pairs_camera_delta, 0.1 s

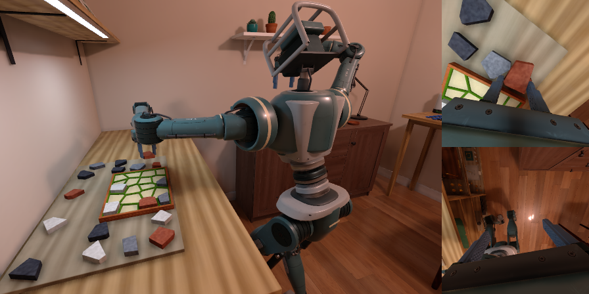R 333 -326 1139, 1 93 36, 85 -19 49, 110. L -340 32 999, 1 93 36, 80 -22 56, 48. Base. Camera 462, -1 -93 -36

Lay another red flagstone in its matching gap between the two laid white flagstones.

R: position x=+0 y=+0 z=+0 | L: position x=-3 y=+12 z=-31 rotation rx=+0.0 ry=-18.5 rz=-7.6 grip=-8 | base forward=+0 left=+0 turn_left=+0.0
